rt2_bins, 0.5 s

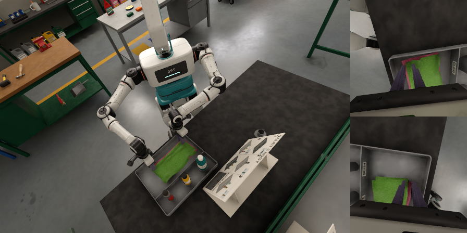R 556 -319 36, 8 -3 -100, -90 -43 -6, 22. L 453 -96 36, 5 -8 -100, 91 42 1, 22. Base. Camera 1015 -77 1044, -61 0 -80, 28 94 -21

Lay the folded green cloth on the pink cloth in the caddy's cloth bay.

0 111 126 204 128 128 128 211 111 127 204 128 128 128 210 128 128 128
